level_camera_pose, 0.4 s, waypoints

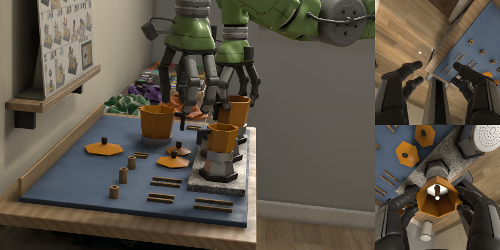R 136 324 1420, 7 99 -8, 72 0 69, 65, tips 19 -41 146, 18 40 146, -18 41 146, -18 -41 146. L 14 244 1050, 0 100 0, -48 0 88, 61, tips 18 38 146, 18 -38 147, -18 -38 147, -18 38 147. Base. Camera 1329, 2 26 96, 100 -8 0
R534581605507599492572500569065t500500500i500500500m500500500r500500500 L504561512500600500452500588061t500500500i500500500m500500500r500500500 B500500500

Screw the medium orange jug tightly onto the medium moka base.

R531581607507599492572500569051t500529493i500457487m500457487r500544487 L504561513500600500453500588060i500499500
